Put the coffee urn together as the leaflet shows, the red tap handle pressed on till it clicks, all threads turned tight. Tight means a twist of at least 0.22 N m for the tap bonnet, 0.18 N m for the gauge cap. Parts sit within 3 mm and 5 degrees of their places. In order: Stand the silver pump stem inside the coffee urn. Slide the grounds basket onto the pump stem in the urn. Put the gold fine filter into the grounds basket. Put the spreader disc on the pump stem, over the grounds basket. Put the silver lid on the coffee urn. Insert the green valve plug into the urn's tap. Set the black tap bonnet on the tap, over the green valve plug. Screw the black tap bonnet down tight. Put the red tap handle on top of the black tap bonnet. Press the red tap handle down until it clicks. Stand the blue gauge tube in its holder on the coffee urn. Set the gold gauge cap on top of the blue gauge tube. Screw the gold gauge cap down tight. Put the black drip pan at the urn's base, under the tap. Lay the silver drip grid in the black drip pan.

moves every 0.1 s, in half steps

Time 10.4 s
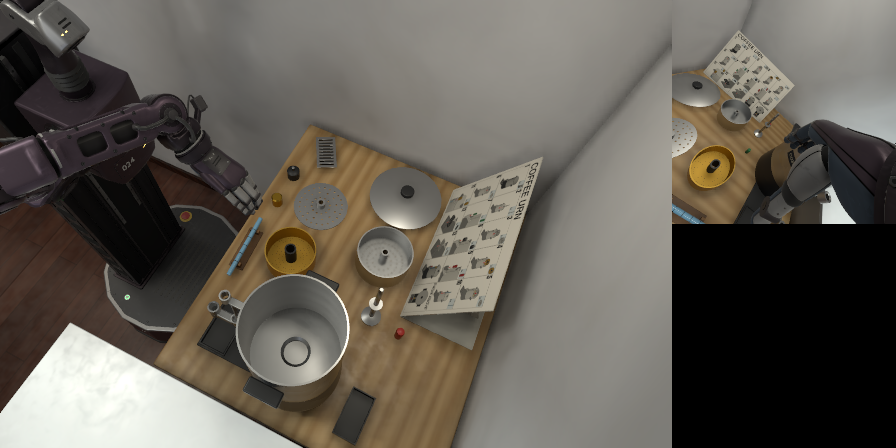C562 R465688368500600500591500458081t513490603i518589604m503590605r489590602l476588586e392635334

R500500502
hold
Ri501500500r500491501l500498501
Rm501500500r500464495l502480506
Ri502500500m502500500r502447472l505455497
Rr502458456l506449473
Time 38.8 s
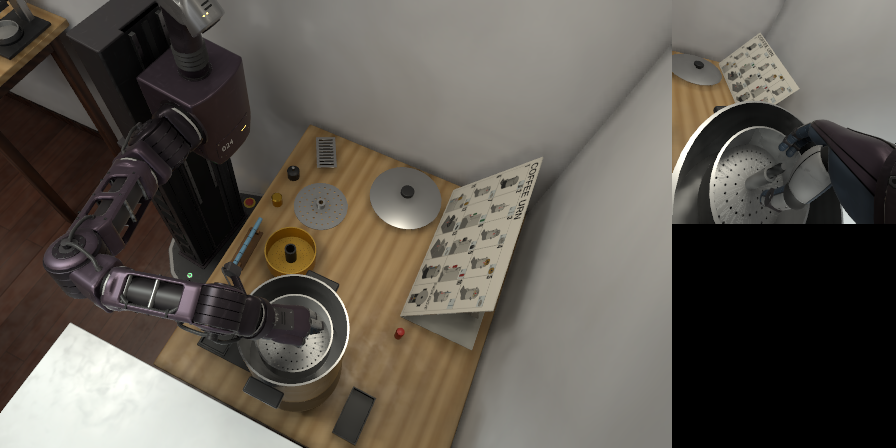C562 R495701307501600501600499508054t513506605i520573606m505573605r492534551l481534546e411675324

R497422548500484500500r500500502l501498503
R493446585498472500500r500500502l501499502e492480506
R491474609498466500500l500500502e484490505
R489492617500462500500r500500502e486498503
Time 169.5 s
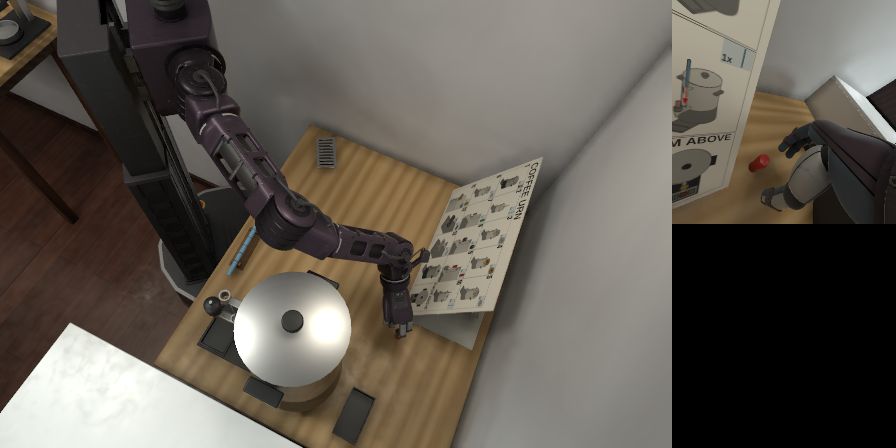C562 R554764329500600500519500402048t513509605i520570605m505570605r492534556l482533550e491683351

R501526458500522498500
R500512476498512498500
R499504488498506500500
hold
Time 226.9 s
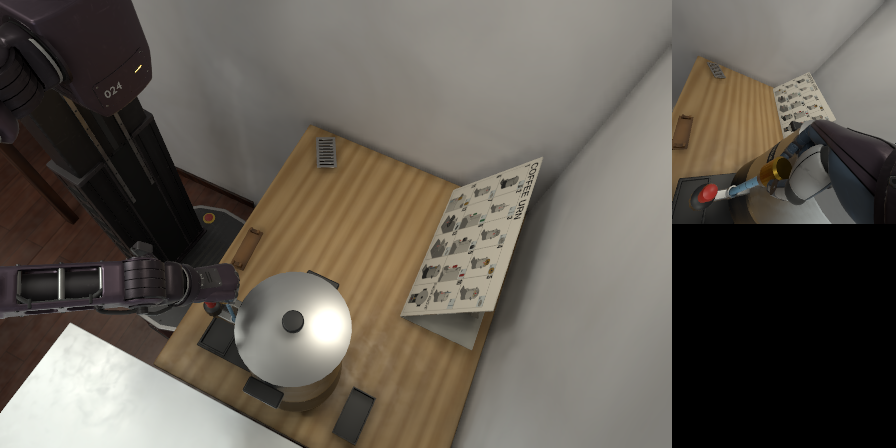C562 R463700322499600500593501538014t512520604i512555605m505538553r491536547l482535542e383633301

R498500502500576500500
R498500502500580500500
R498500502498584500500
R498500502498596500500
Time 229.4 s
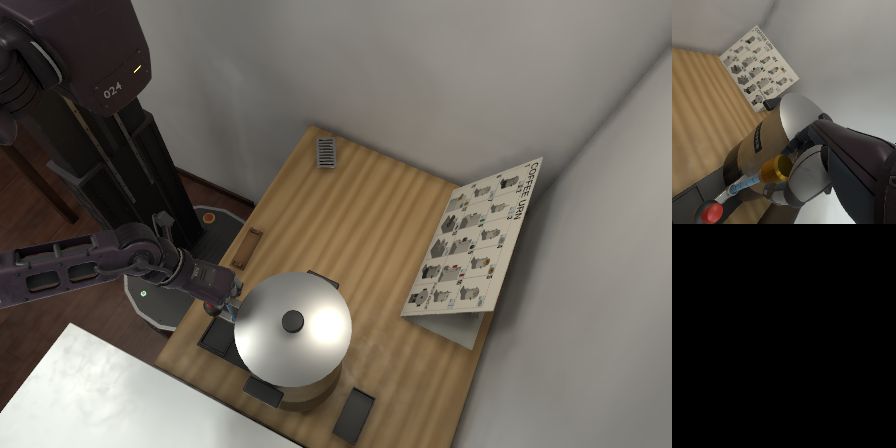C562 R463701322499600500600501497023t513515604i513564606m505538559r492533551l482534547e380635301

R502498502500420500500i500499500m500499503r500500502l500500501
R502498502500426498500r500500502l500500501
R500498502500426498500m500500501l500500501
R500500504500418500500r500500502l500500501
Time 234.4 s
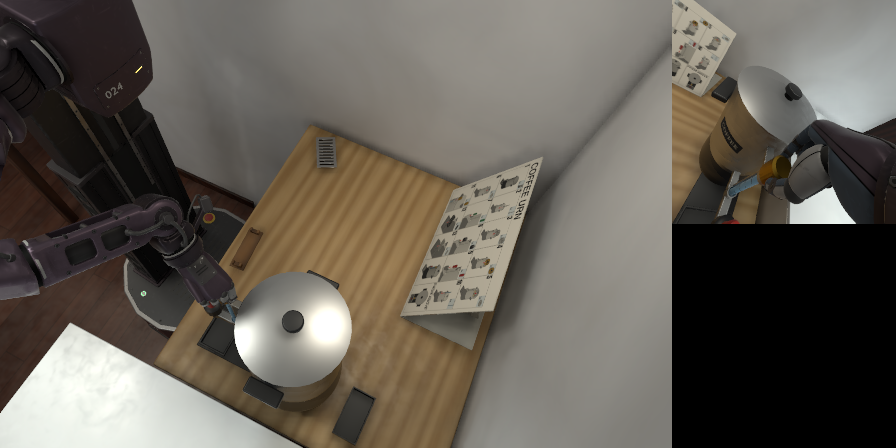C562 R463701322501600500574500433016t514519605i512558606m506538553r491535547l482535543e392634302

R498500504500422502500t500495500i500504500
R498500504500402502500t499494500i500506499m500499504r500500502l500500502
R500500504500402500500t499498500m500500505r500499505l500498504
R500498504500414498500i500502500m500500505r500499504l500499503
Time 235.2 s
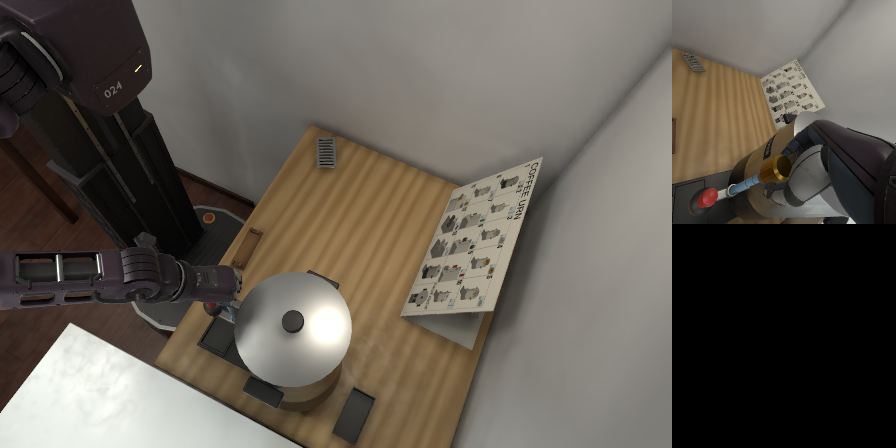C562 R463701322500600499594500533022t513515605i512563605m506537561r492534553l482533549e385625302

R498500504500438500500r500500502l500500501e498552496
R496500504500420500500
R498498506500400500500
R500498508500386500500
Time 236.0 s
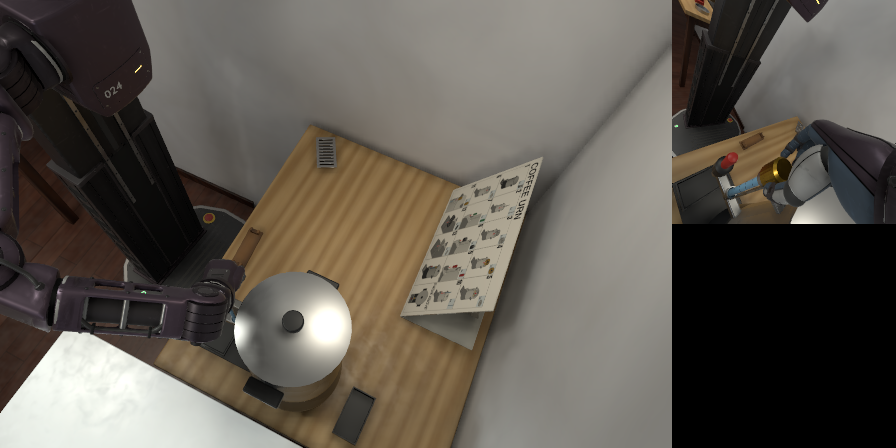C562 R463701323501600500491500600022t513515605i512563605m506536562r492533556l482533550e406634304

R498496502498432500500
R496498500498460502500e547456521
R498498500498482500500
R498498502498494500500
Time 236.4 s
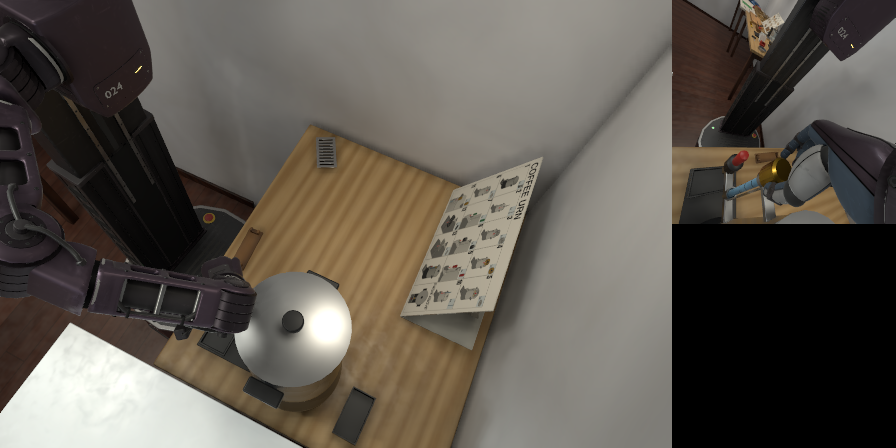C562 R463701323500600500458500591022t513515605i512563605m506536562r492533556l482533550e416628308

R498500502
hold
hold
hold
Rt499505500i500495500
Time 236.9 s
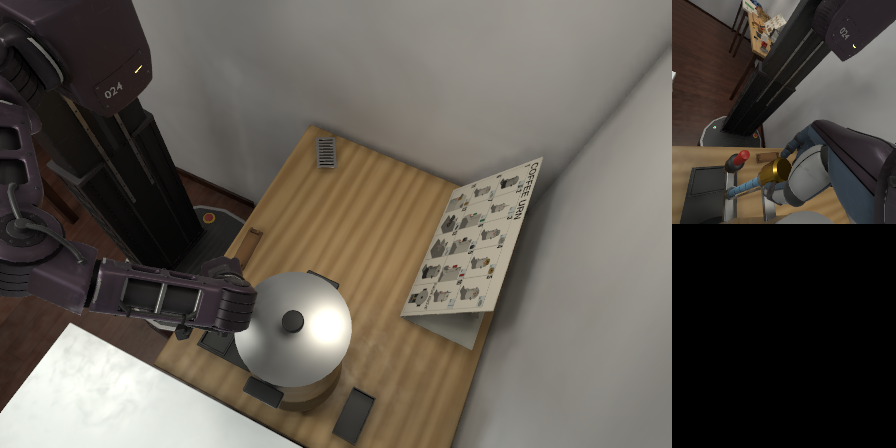C562 R462701322500600500458500591022t513515605i512563605m506536562r492533556l482533550e417628309

hold
Rt500505500i500495500
R498498504500504500500t500499500i500495500
R498498504500524500500t500499500i500495500e484496493
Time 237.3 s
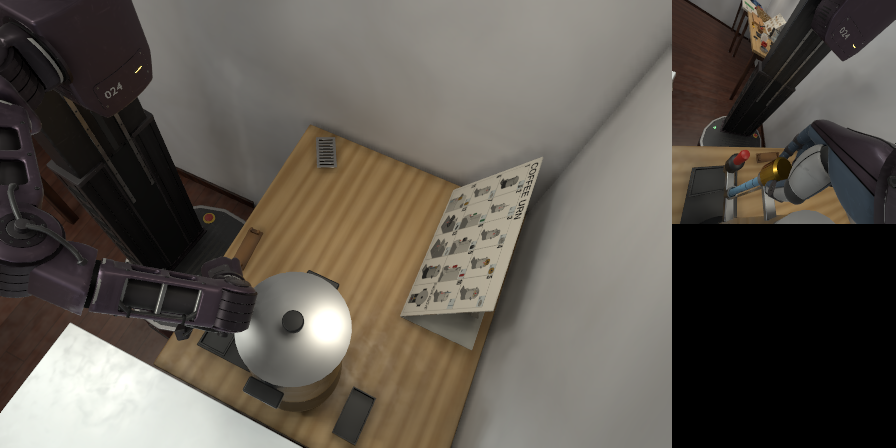C562 R463701322500600500458500591017t513518605i512558605m506536562r492533556l482533550e416628308

R500498504500550500500t500503500i500499500
R500500502500580500500t501512498i501494498m500500499r500500499e436506476
R500500502500600500500t501518496i502486496m500500497r500500497l501500498e408524470
R498500502500610500500t503521494i503481493
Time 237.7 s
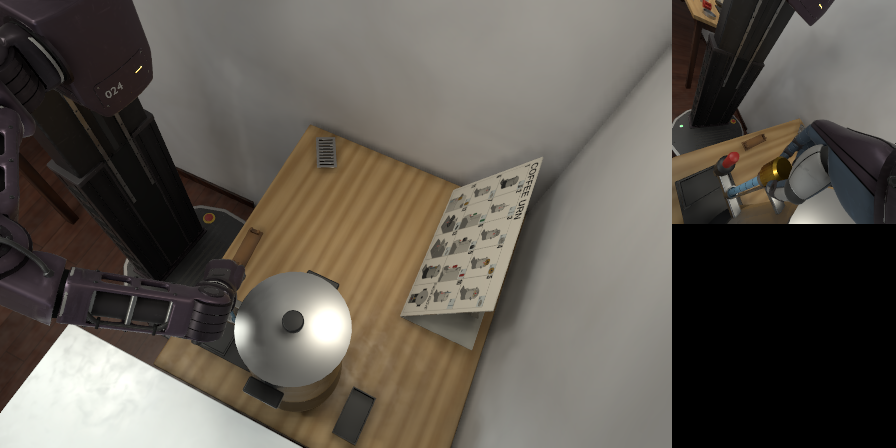C562 R463701322500600500506500600014t511519605i513556605m506536561r492533555l482533549e405629304

R498498502500614498500m500500497r500500497l501500498
R500498502500612498500t504520494i503480493m500500497l500500498
R500498502500610500500r500500498e428484495
R500498502500592500500t504519495m500500497r500500498l500500498
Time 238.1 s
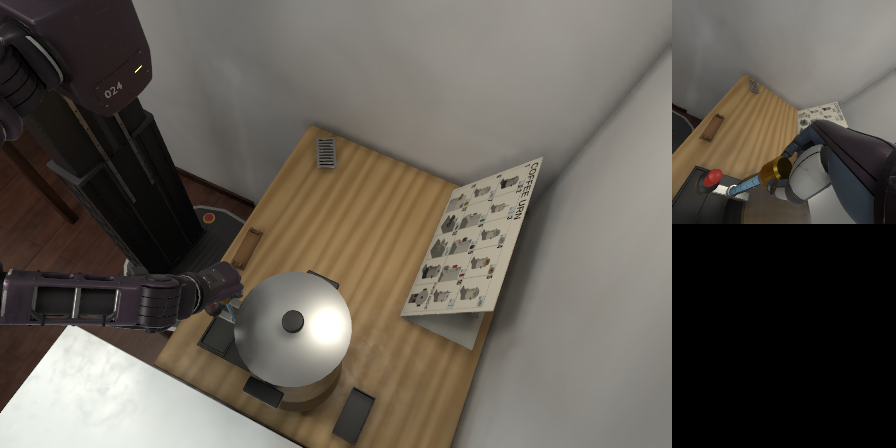C562 R463701322499600499574501567013t511521604i512556605m506536557r492533552l482533547e389628301

R500498500500572498500
R498498500500560498500m500500497r500500498l501501498
R496498504500556500500e484490501
R496500504500562500500e472534498
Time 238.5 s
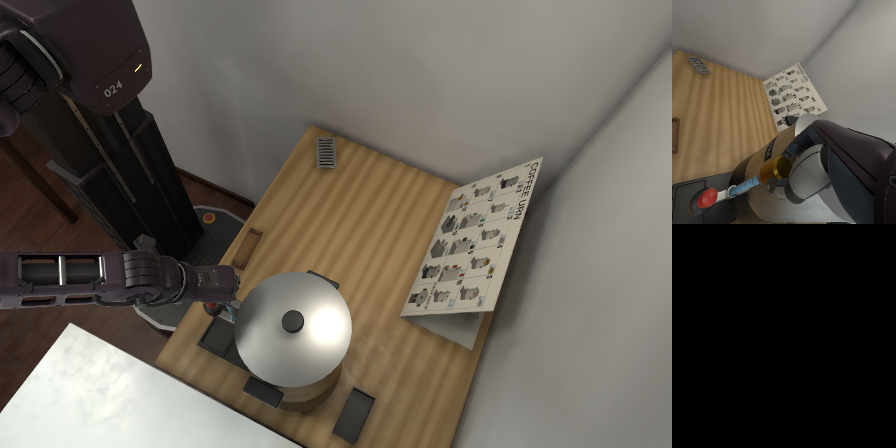C562 R463701322500600500596500528013t512521604i512556605m506536554r492533549l482534544e386623302

R498500502498572500500m500501499r500501499l500501499
R498498500498580500500
R498498500498594500500
R498498500498604500500
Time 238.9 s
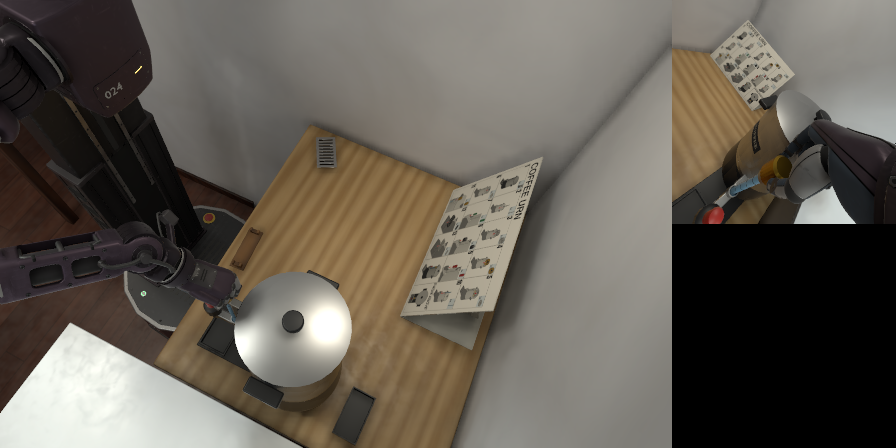C562 R463701322500600501599501483013t512521604i512557605m506537553r492534548l482535544e384632301

R498498500498594498500r500501499l500500499e552516501
R496498500498572498500
R496498500498542500500
hold
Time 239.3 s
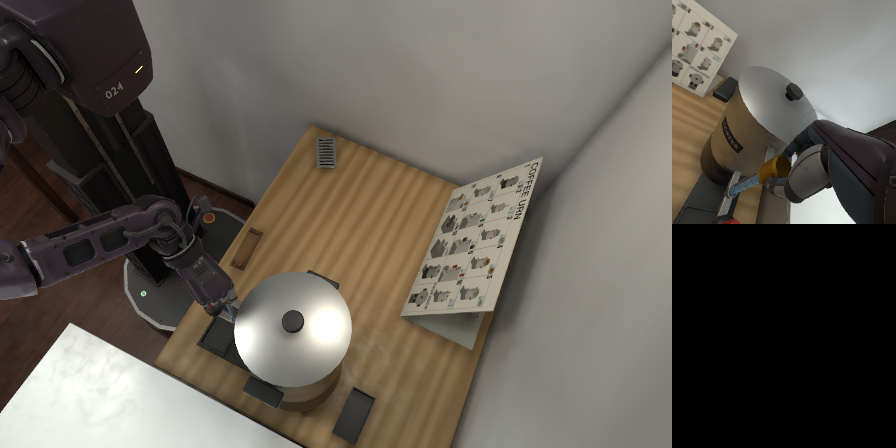C562 R463701322501600501571500430014t514521605i512557605m506537553r492535548l482535543e393634302

Rr499501499
hold
R498498502
Rt500509498i502490498
Rt499500500i500500501r501500500
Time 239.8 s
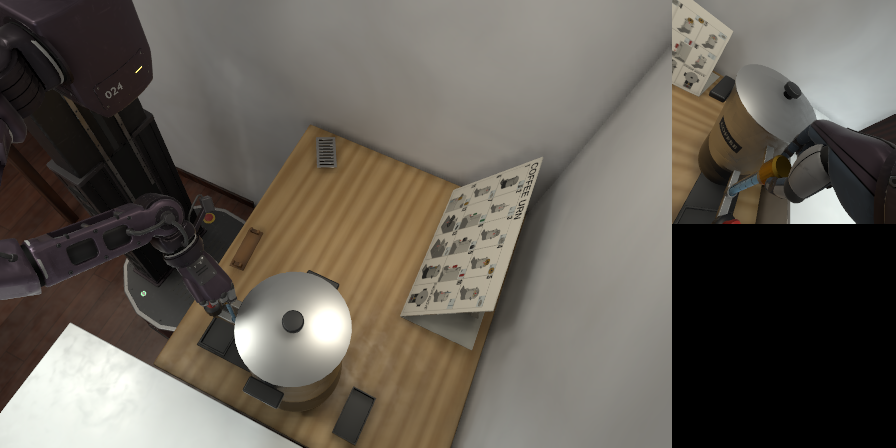C562 R463701322500600500570500429014t514521605i512557605m506537553r491536547l482535543e393634302

R498498502498488500500t500498500i500502500
R498500502498464500500t500496500i500504500
R498500502500434500500t500495500i500505499m500500502r500499501l500500501
R498500504500408500500t499496500m500500505r500498505l500499502
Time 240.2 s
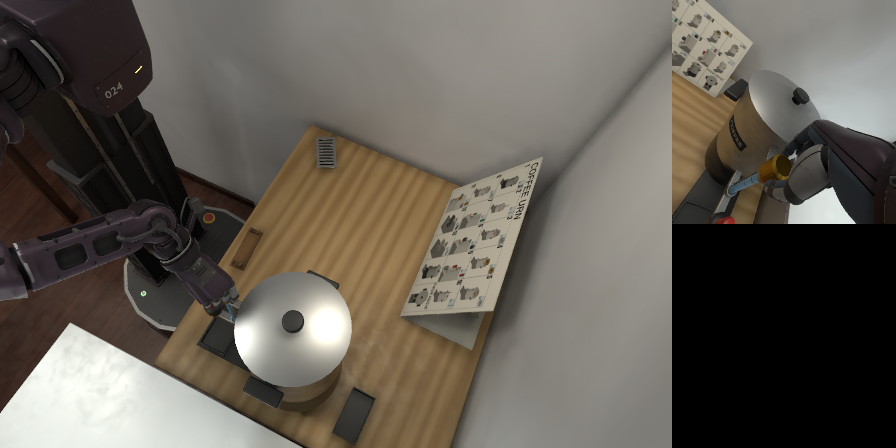C562 R463701322500600500585500447020t514517605i512561606m506537553r492535547l482535543e388634301

R500498504500402500500t499498500m500499506r499500504l500498505
R502498504500410500500t499500500m499499506r499499503l500499503e480462503
R502498506500420500500m499500504r500500502
R502498504500428500500m500500503l500500501
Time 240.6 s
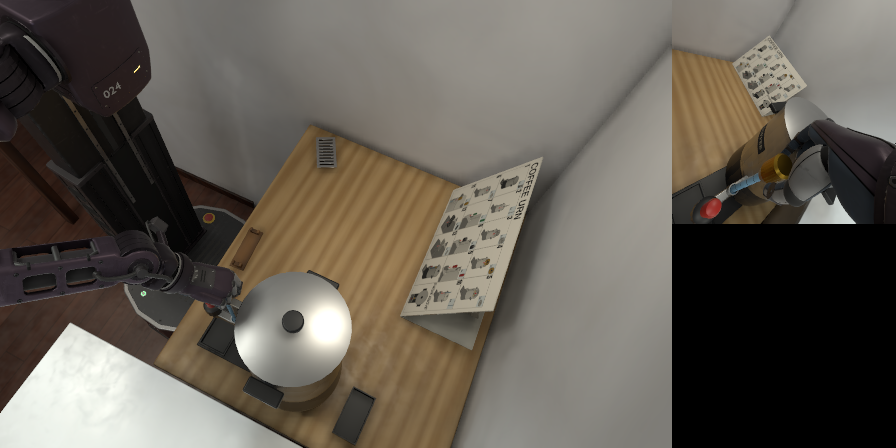C562 R463701322499600500600501507022t513515605i512564605m505536561r492534552l482533547e383628301

R502498502500436500500r500500502e512482501
R502498500500440498500i500499500m500500501l500500501e506512500
R498500504500440500500r500500502l501500501e496542496
R498500504500426500500r500500502l501500501
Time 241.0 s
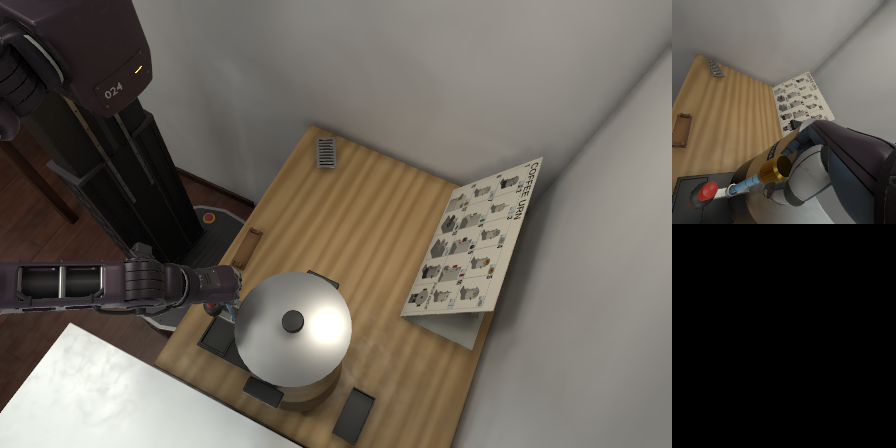C562 R463701322500600499588500548022t513515605i512563605m505536562r492534554l482533548e385629301

R498498504500406500500l500500501
R500500508500390500500l500500501
R500498508500384500500l500500501
R500498506500386500500e587514513
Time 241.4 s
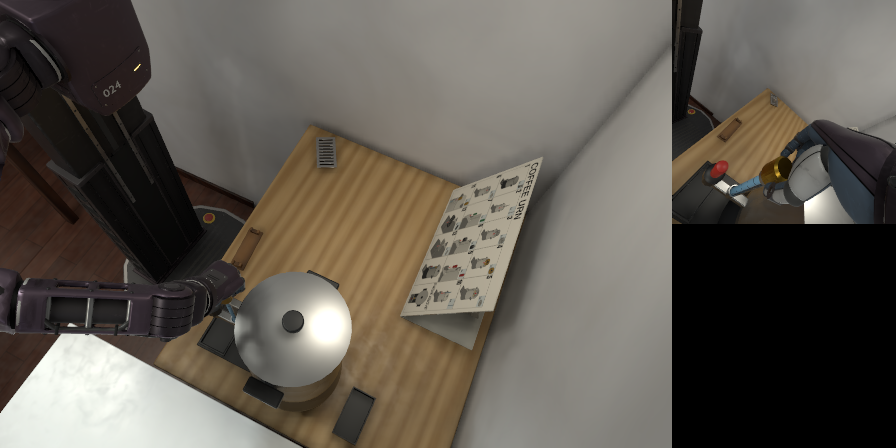C562 R463701322500600499536501593022t513515605i512563605m505536562r492534555l482533549e395636302

R498498504500386500500l500500501e597490520
R498498502500398500500e594470524
R498496502500418500500
R496500502498446500500
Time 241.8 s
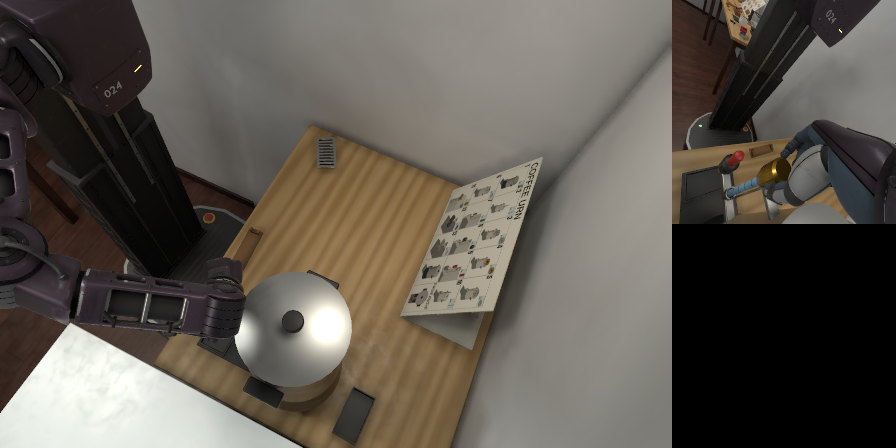C562 R463701323501600501468499595022t513515605i512563605m505536562r492534555l482533550e413632307

Re533468514
R498498500
R498498500498500500500
hold
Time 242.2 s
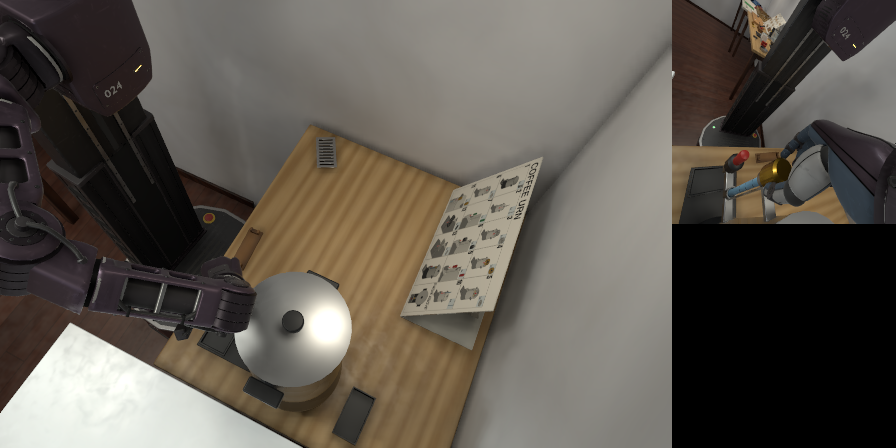C562 R462701322501600500458500591022t513515605i512563605m505536562r492534555l482533550e417628309

Rt500506500i500495500
hold
Rt500506500i500495500
Rt500500499i500495500
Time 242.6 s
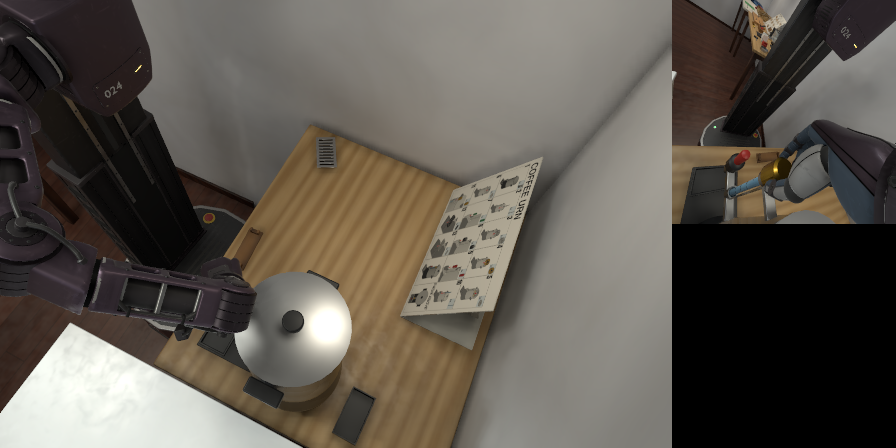C562 R462701322501600500458500591017t513518605i512559605m505536562r492534555l482533550e417628309

R500498506500506500500i500495500
R500498506500526500500t500503499i500499500
R500500504500552500500t500510499i501495499m500500499r500500499l501500499
R500500502500582500500t501516497i502491497m500500497r500500497l501500498e430510474
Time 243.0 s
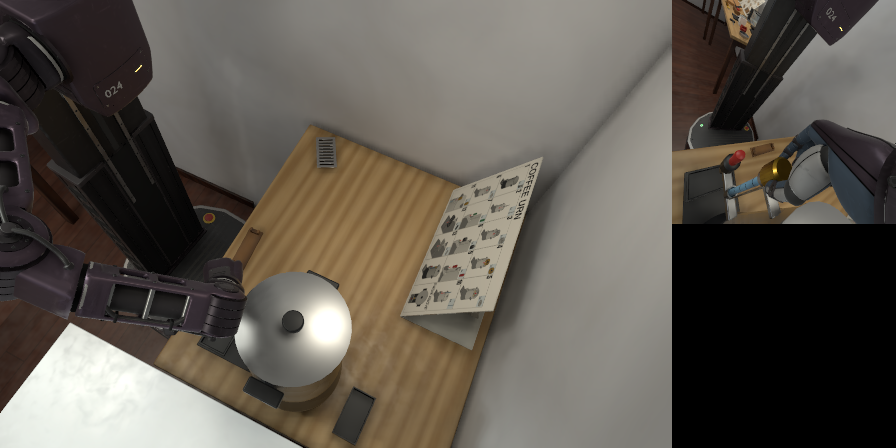C562 R463701322500600500474500597016t512518604i513556605m505536562r492534555l482533550e413628307

R498498502500600500500t502518496i502487496e404524470
R498498502500610500500t503519495i502485495m500500497l500500498
R500498502500614498500t504520494i502483494m500500497r500500498l500500498
R500498502500612498500i502481494r500500498e413494489
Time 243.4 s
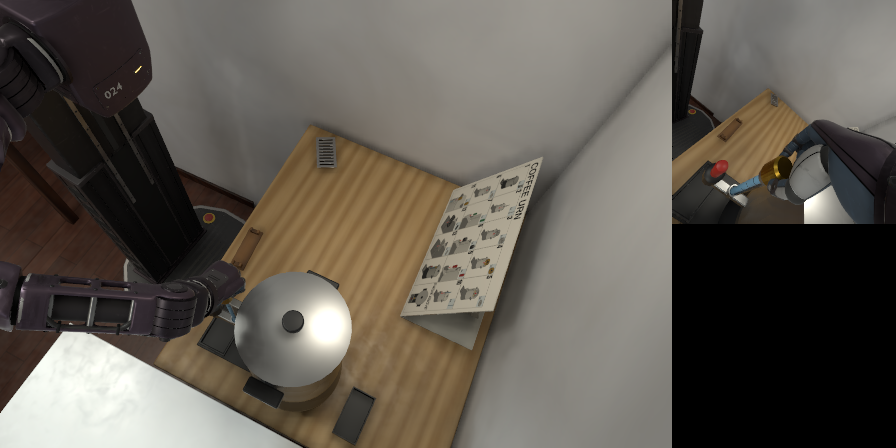C562 R463701322500600499553501585013t511521604i513557605m505536557r492534552l482533547e395630302

R500498502500608498500t505519495m500500497r500500498l501500498
R500498502500590498500i502481494r500500498
R500498502500570498500
R500498502500558500500m500500498r500500498l500500498
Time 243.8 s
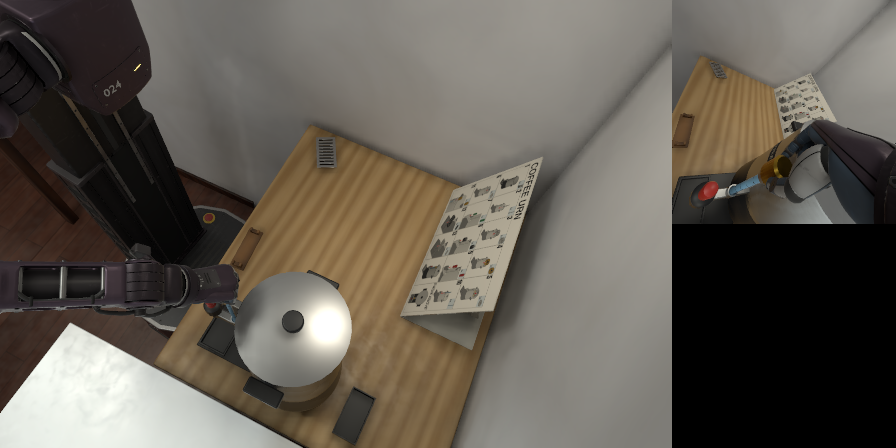C562 R463701322500600500591500541013t513522604i512558605m505536555r492534550l483533545e386625302

R498498504500556500500e486494501
R498500504500564500500e472534498
R498500502500572500500t502516495i503482494m500501499r500501499l500501499
R498498500500578500500t503518495i503481494
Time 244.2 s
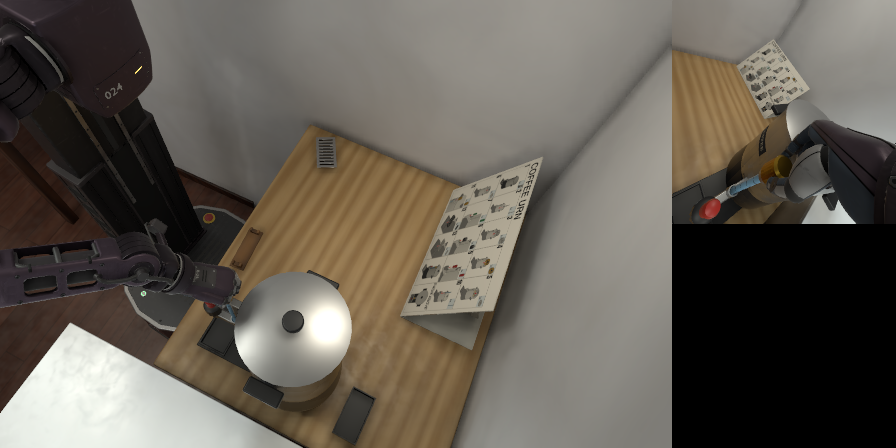C562 R463701322500600500600500498013t513522604i512558605m505537553r492534548l482534543e383628301

R498498498500592500500m500501499
R500498498500604500500r499501499l500501500
R498498498498596498500e556516502
R498498500498572498500i504480493
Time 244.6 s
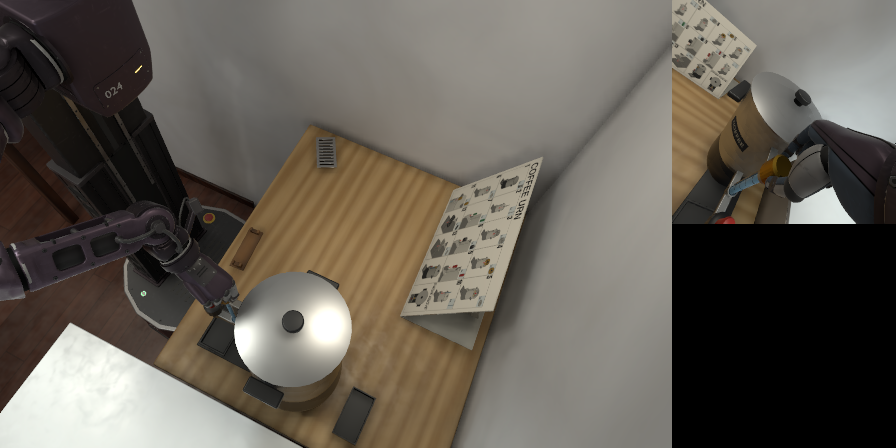C562 R463701322501600500579499439013t515522605i512558605m505538552r491535547l482535543e389634301

R498498500500542500500t500515496i503482495r500501499
Rt499509498i501489497
Rt499508498i500491497
Rt500510497i501489497
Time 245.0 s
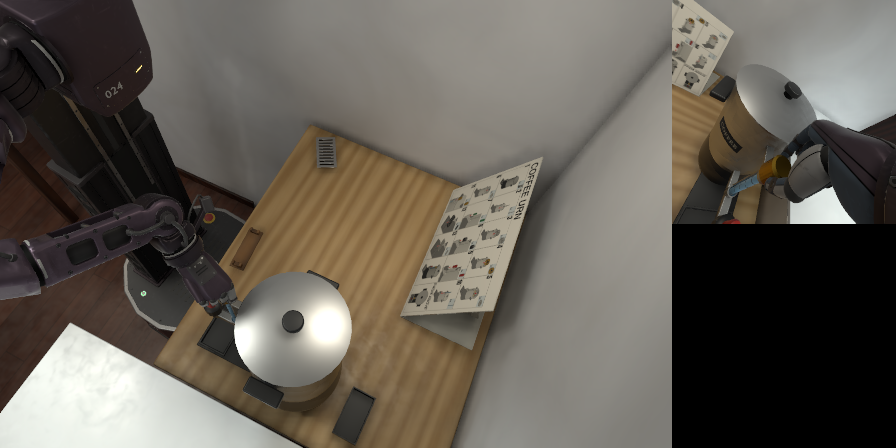C562 R463701322500600500571500429014t514521605i513557605m505538552r492536547l482535543e393634302

Rt500513497i502487497
Rt500506499i501493499
Rt500500501i499500500
R498500502498486500500t500498500i500502500
R498500502500464500500t500496500i500504500
R498500504500436500500t499496500i500505500
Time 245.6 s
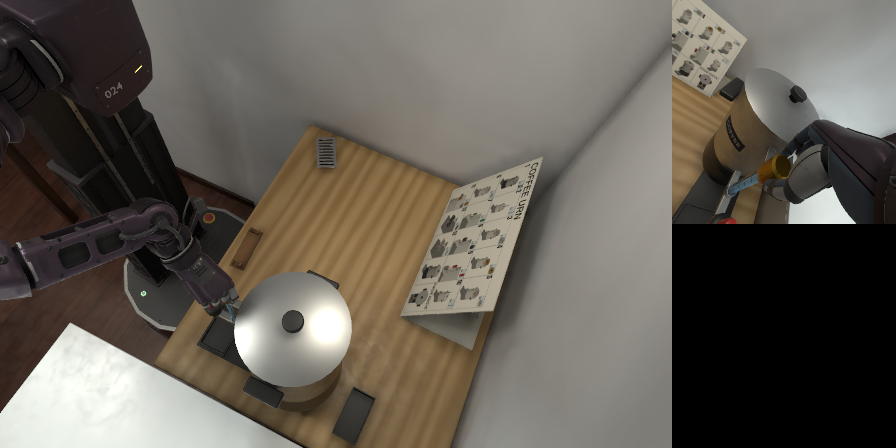C562 R463701322500600500581500441019t514517605i513561606m505538552r492536547l482535543e391634301

R500500504500410502500t500496500i500503500r500500501
R500498504500400500500t499498500m500499504l500499503
R500498504500408500500m500498506r500498505
R500498506502420498500m500499507r500499503l500498505e506448504
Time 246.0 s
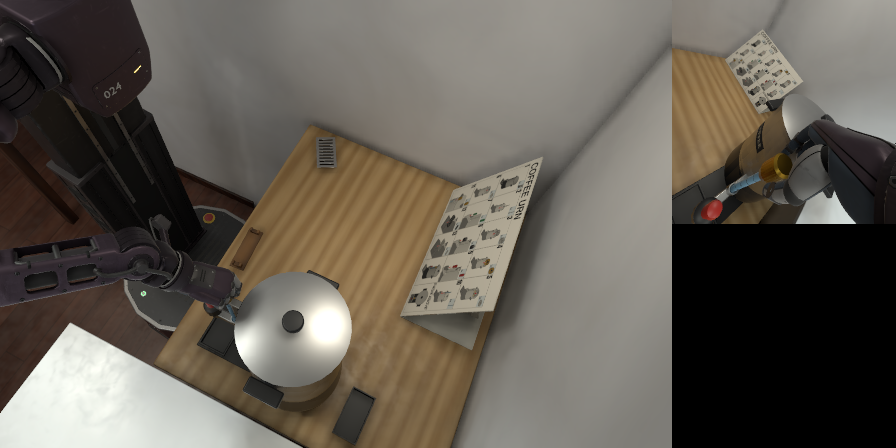C562 R462701322499600500600501494022t513515605i513563606m505536556r492535549l482534545e382631301

R502498504500428500500t499501500m500500505r500499505e520446503
R504496500498436498500l501499502e514476501
R502500502500438500500m500500502r500500504l501500501e500518498
R498500504500440500500r500500502l501500501e496542496
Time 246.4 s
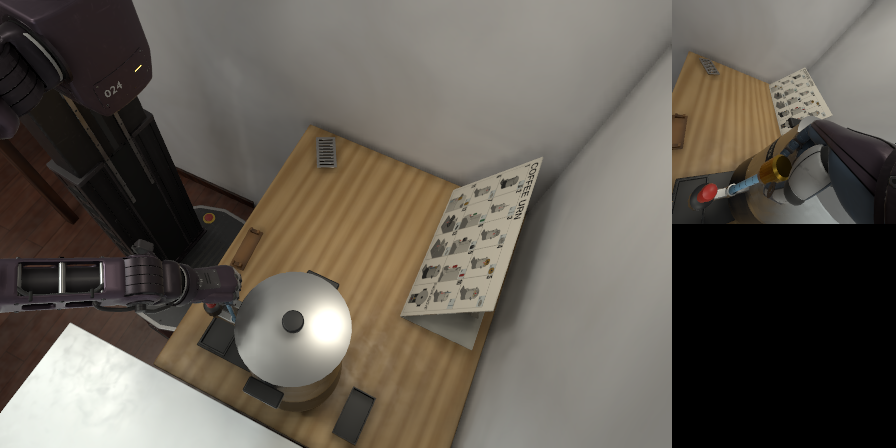C562 R463701322500600500590500544022t513515605i513563606m505536561r492534555l482533549e385626301

R498500504500426500500l500500501e508554498
R498498504500406500500l500500501
R500498508502392500500
R500496506502386500500e579518509
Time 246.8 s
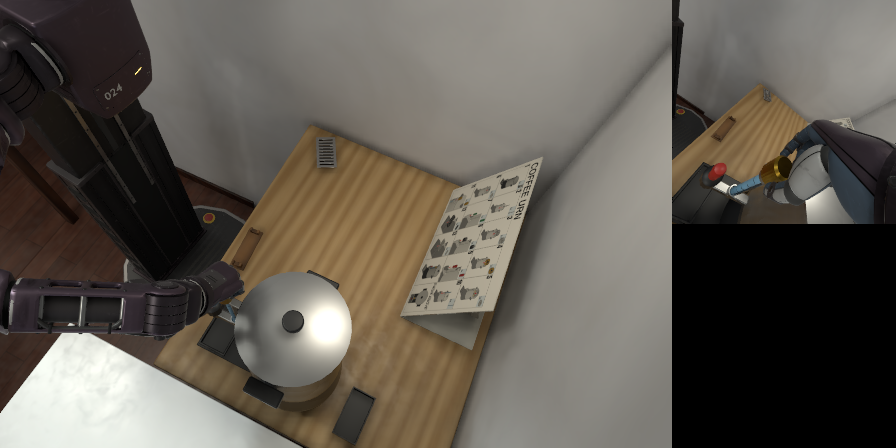C562 R463701322500600500545500589021t513516605i513563606m505536562r492534555l482533550e391635301

R500500506500386500500e593504514
R498500504500386500500
R496500504498398500500
R496498502498418500500
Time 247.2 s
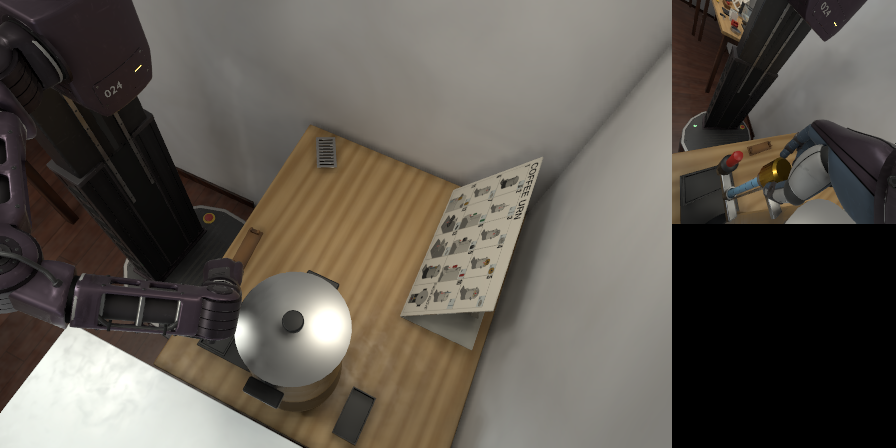C562 R463701323500600501473500596021t513515605i513563606m505536562r492534555l482533550e408636305

R498498502498448500500e566438526
R498498500498476500500
hold
hold
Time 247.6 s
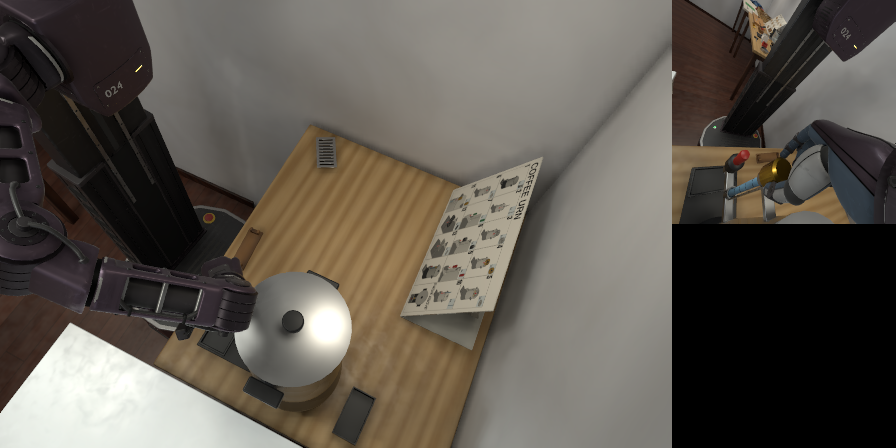C562 R462701322500600500457500590021t513515605i513563606m505536562r492534555l482533550e417628309

hold
hold
Rt500503500i500498500
Rt500507500i500494500
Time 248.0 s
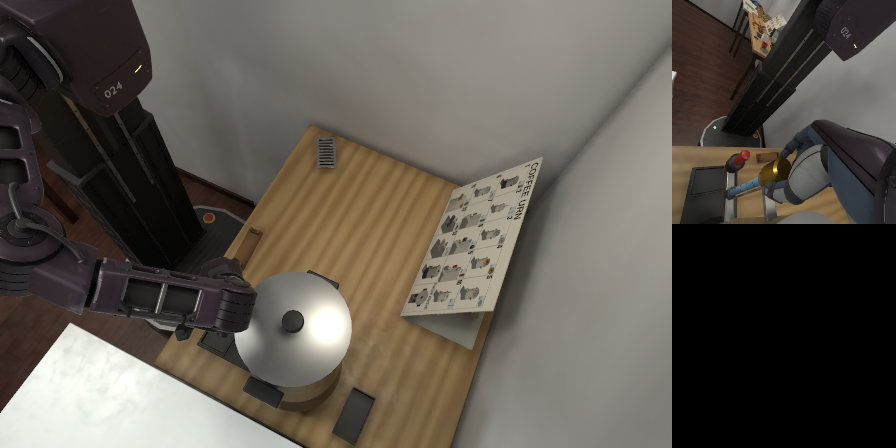C562 R462701322500600500458500591020t513517605i513562606m505536562r492534555l482533550e417628309

hold
Rt500501499i500494499
R498498504500504500500i500494500
R500498506500524500500t500506498i500496499
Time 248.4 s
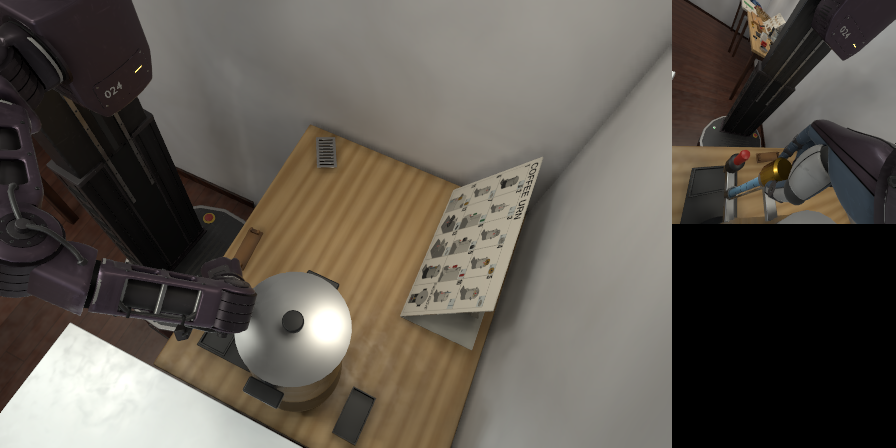C562 R462701322500600500460500591016t513517605i513556606m505536562r492534555l482533550e416628308

R500498504500550500500t501515497i501491497m500500499r500500499l500500499
R500498502500580500500t502523495i502485495m500500497r500500497l501500498
R498498502500600500500e408520470
R500498504500610500500t503517496i502486496m500500497l501500498
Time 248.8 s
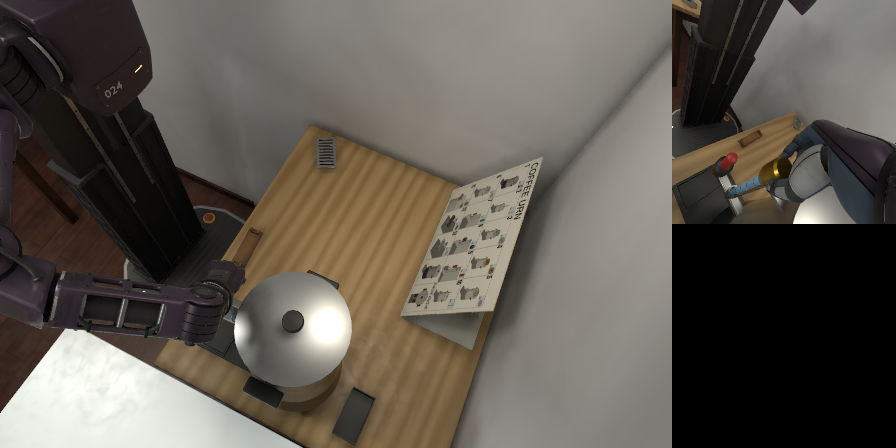C562 R463701322500600500516500599013t511521605i513557605m505536559r492534553l483533548e405629304

R500498502500612498500t503519495i502484495m500500497r500500498l500500498
R500498502500612498500t504520494i503481494r500500498l500500498e413494489
R500498502498608500500t504521494i503480493m500500497r500500498l500500498
R500498502500592500500r500500498l500501498
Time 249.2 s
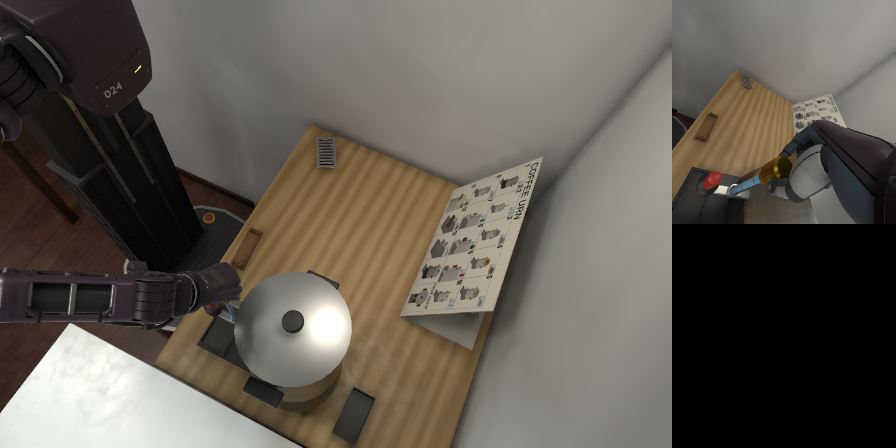C562 R463701322499600499579501561013t511521605i514557606m505536555r492534550l482533545e388629301

R500498502500570498500t505520494m500500498r500500498
R500498500500558498500e490472503
R498498502500554500500t504516496i501484495m500501498r500501498l500501499e486494501
R498500504500560502500t503514496i501486496e476530498
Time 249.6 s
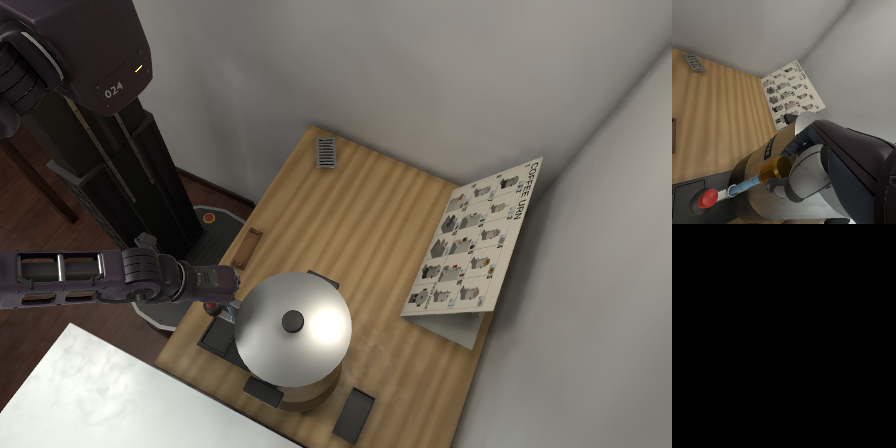C562 R463701322500600500596500529013t512521605i513557605m505537554r492534548l482534544e385623302

R498500502500570500500t503511497i501488497l500501499
R498498500500578500500t503513497i501486496m500501500r500501499l500501499
R498498500500590500500t504515496i502483495
R498498500498602500500t503516495i503481494r499501499
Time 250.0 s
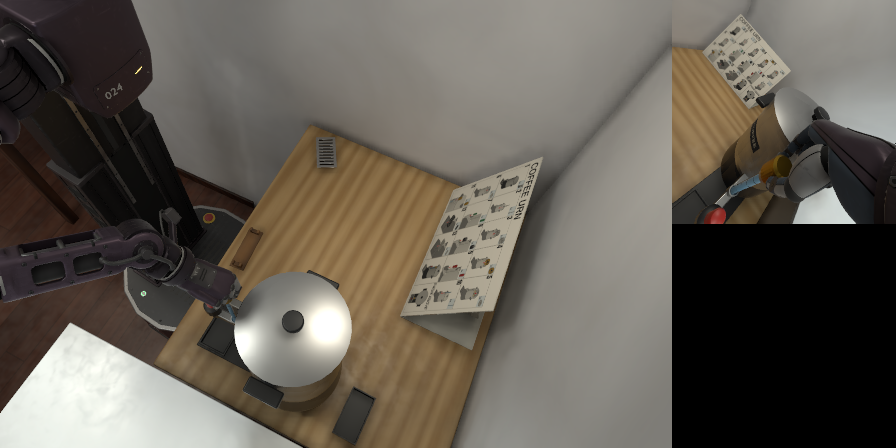C562 R463701322500600501595500469014t514522605i512558606m505538553r492535547l482535543e383631301

R498498498498596498500t502518495i503479493e552516501
R498498500498580500500t501519494i503478492
R498498500498550500500t501517495i503480494
Rt499512497i502487496m500500499
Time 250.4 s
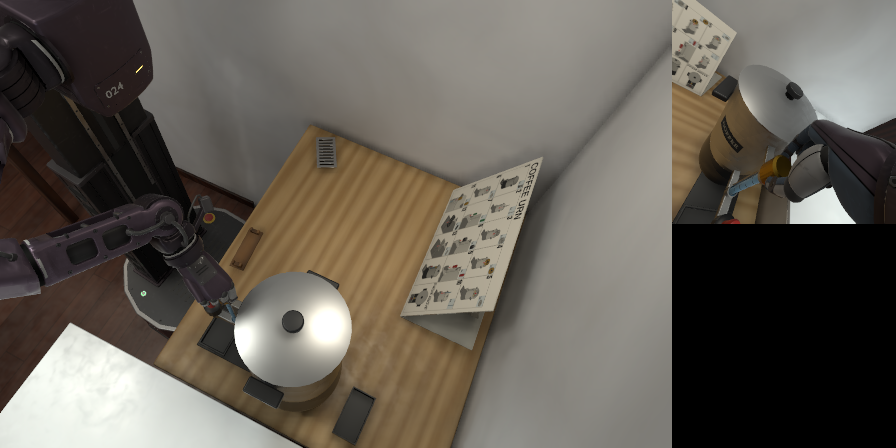C562 R463701322500600500571499429014t514521605i513557605m505538553r491536547l482535543e393634302

R498498500500504500500t499509498i501490498
Rt499510498i501489497
Rt499513497i501487497
Rt500508498i501492498
Rt500501500i500499500
R496498502500492500500t500498500i500502500
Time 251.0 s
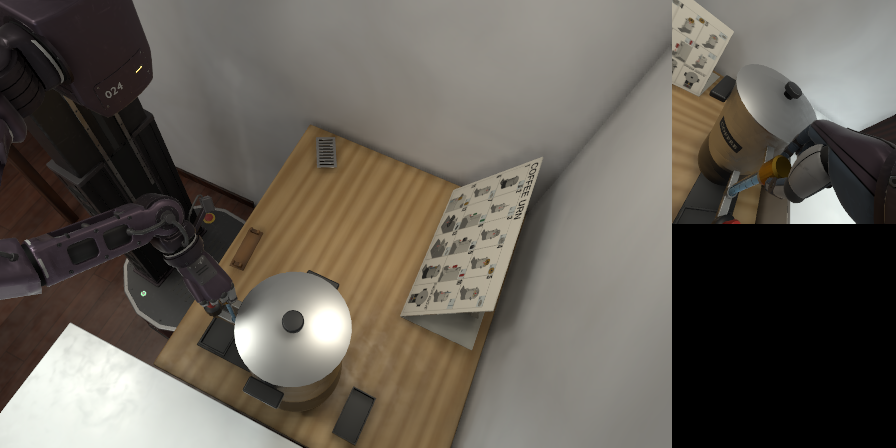C562 R463701322500600500571500429015t514520605i512558606m505538552r491536547l482535543e393634302

R498500502500470500500t500496500i500504500
R498500502500440500500t499495500i500505500m500500502r500499501l500499501
R500500504500412502500i500504500m500499505l500500502
R500498504500400500500t499499500i500502500m500498506r500499505l500499503
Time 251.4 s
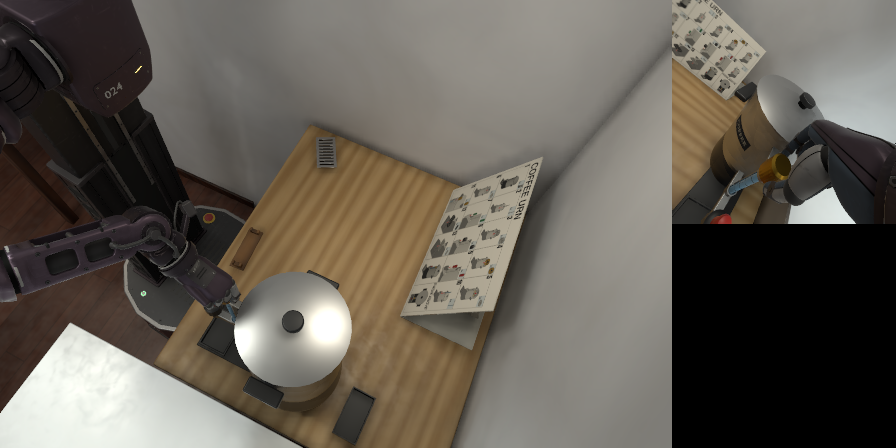C562 R463701322499600500591501459023t514515605i512563606m505537554r491535548l481535544e386633301

R500498506500408500500m500499506r500499504l501498504
R500498506500420500500m500500505l501498504e498452502
R502498504500426500500r500500504l500500502
R504498500500434498500m500500502l500500501e518468503
